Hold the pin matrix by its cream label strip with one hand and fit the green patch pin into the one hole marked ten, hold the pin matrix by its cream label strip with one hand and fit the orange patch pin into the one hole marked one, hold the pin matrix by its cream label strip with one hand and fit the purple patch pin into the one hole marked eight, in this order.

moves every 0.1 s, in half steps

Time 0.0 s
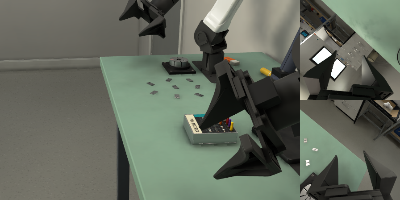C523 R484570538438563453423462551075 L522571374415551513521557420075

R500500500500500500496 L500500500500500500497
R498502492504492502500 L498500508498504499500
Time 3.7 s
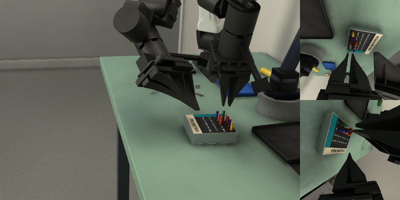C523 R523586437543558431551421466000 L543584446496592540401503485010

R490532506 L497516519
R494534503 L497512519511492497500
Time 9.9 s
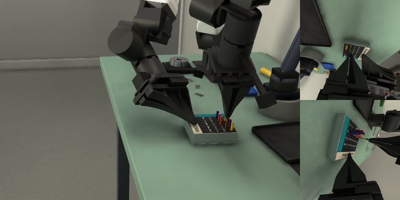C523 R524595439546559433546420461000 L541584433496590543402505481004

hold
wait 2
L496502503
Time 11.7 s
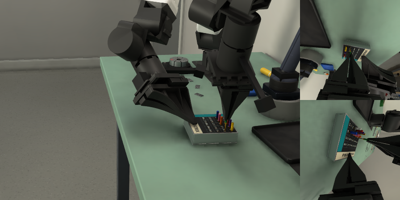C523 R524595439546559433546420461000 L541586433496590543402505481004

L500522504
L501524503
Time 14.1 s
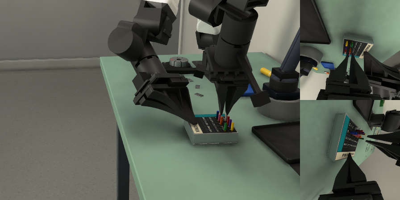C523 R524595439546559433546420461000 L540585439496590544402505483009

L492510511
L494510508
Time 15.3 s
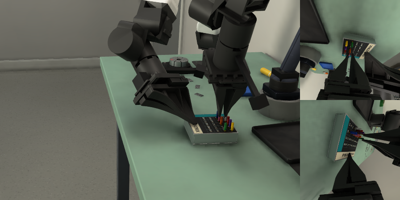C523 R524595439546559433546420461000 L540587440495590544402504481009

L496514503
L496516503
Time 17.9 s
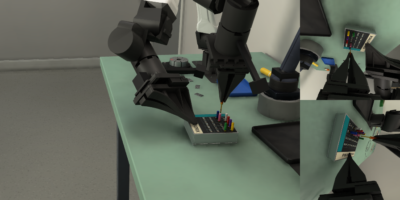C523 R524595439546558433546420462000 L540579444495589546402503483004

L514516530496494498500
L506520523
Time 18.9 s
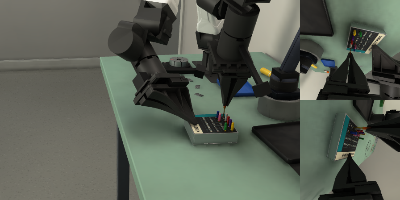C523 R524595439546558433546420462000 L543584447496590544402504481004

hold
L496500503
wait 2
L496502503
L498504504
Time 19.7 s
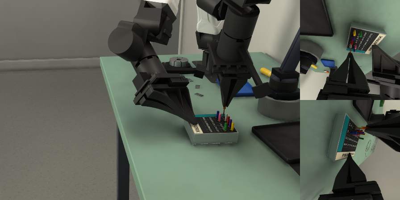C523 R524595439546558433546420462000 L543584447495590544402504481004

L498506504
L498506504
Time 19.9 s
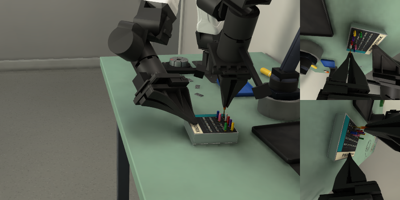C523 R524595439546558433546420462000 L543585448496590544402504481004

L496508503
L496508503
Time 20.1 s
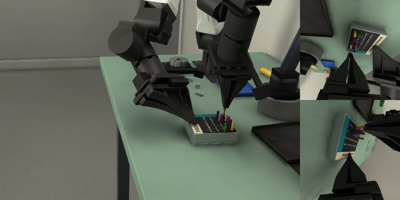C523 R524595439546558433546420462000 L543585448496590544402504481004

hold
L496506503
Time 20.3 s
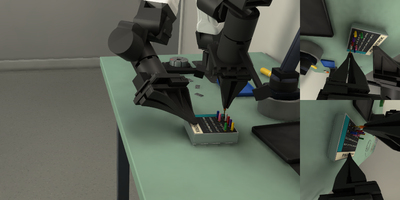C523 R524595439546558433546420462000 L543585448496590544402505481004

hold
hold
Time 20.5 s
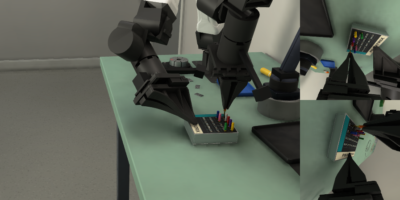C523 R524595439546558433546420462000 L543586448496590544402505481004

hold
L496506503502498501500
L498512504503498499500
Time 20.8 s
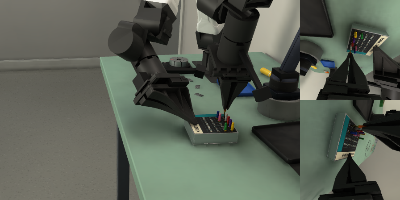C523 R524595439546558433546420462000 L543586448496589544402505481004

L498518504
L499522502
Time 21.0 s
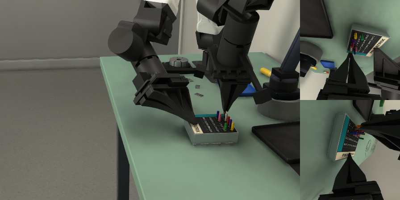C523 R524595439546558433546420462000 L543587448496589545402505480004

L504528497499500497500
L506528492497498496500
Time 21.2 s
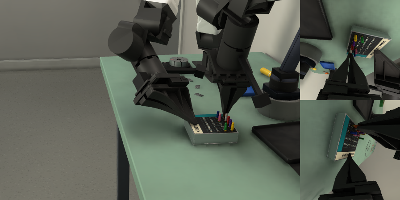C523 R524595439546558433546420462000 L543588448496589545402505480004

L506524492
hold
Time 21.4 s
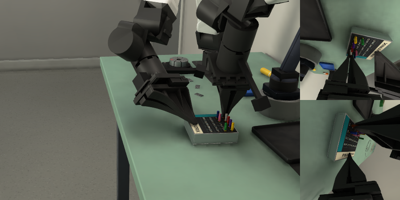C523 R524595439546558433546420462000 L543590448496589545402505480004

L502506496498500499500
L499498502500500500500
L498498504
hold
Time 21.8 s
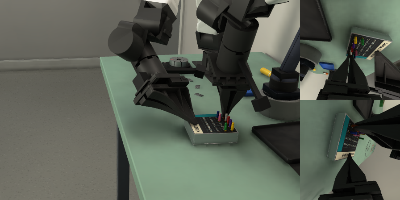C523 R524595439546558433546420462000 L543590448496589545402505480004

hold
L497498501501500498510
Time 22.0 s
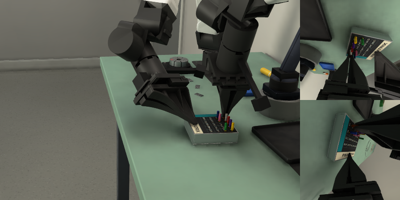C523 R524595439546558433546420462000 L543590448496589545402505480004

L497498501502500501506
hold
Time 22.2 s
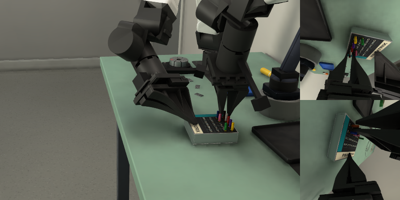C523 R524595439546558433546420462000 L543590448496589545402505480012

hold
L500494500
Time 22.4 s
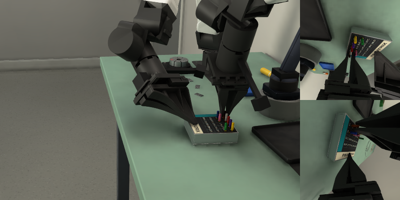C523 R524595439546558433546420462000 L543590448496589545402505480010

L501484498
L503470490500502500500
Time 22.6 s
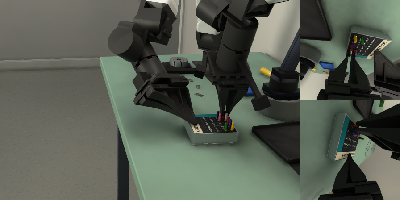C523 R524595439546558433546420462000 L543589448495589546402505480010

L504458480
L509462462497504496500
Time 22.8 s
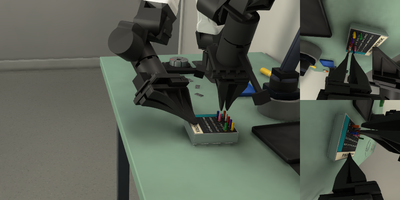C523 R524595439546558433546420462000 L542585447494588547402504480010

L517478443
L520496438
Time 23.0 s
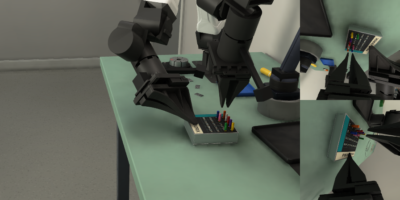C523 R524595439546558433546420462000 L542583444493588547402504479010

L517506450496506495500
L512512468
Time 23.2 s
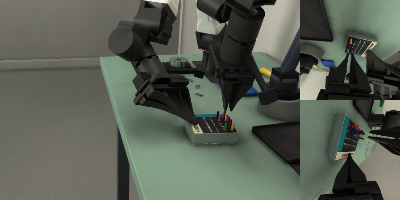C523 R524595439546558433546420462000 L543583440494589546402504479010

L508512484
L506512494
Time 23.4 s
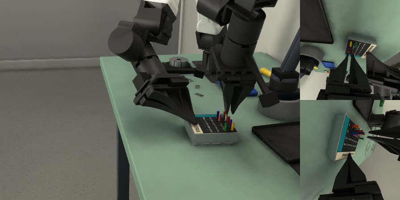C523 R524595439546558433546420462000 L543584438495589545402505480010

L505510498
L503508499
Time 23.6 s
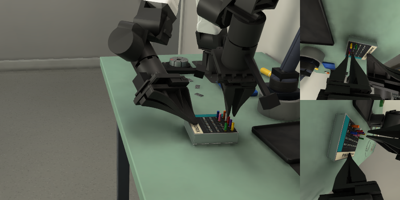C523 R524595439546558433546420462000 L544585438496590544402505481010

hold
hold
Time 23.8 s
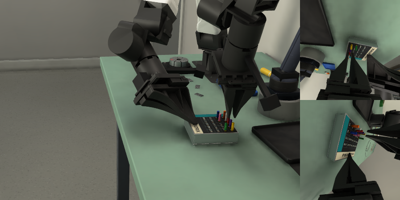C523 R524595439546558433546420462000 L544586438496590544402506481010

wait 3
L500502504
L500504504
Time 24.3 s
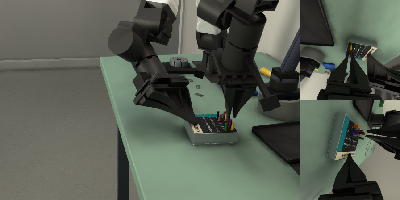C523 R524595439546558433546420462000 L544586438496590544402506481010

L500510504
L498514504
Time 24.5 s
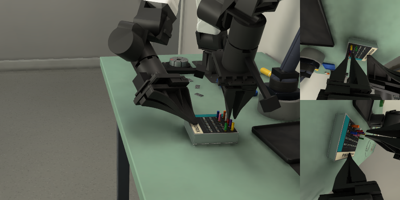C523 R524595439546558433546420462000 L544587438497590544402506481010

L498516504
L497518505
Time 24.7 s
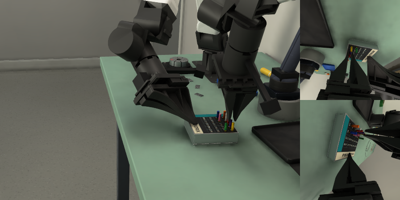C523 R524595439546558433546420462000 L544588437497590544402506481010

L496514507
L496510507
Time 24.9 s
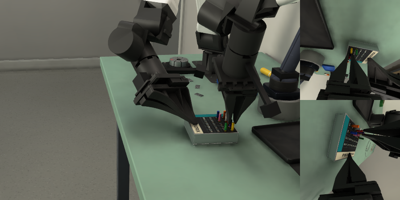C523 R524595439546558433546420462000 L545589437497590544402506481010

hold
L496502507
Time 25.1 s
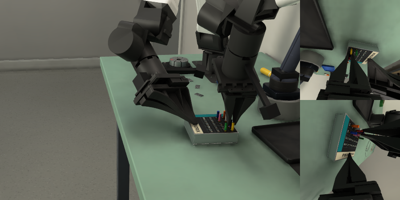C523 R524595439546558433546420462000 L544590437496590544402506481010

hold
L497500505502502501491
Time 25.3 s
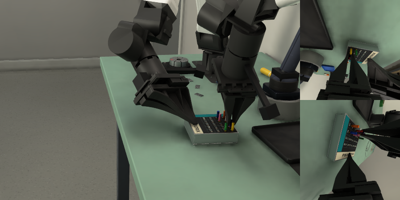C523 R524595439546558433546420462000 L544590438496589545402505481010

hold
hold
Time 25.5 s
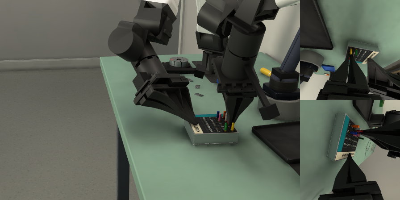C523 R524595439547558433546420462000 L544590438496589545402506481004

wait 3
L499496502
L500490500
L500482500
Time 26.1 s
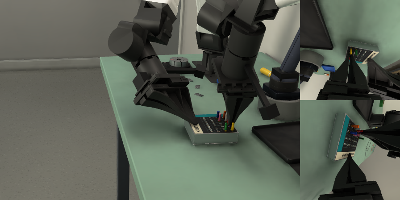C523 R524595439547558433546420462000 L544589438496589545402505481004

L503476499
L503472499
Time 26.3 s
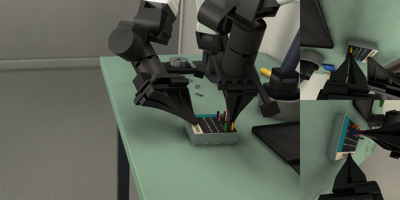C523 R524595439547558433546420462000 L544588438496589545402505481004

L503470499
L501468498501502498500
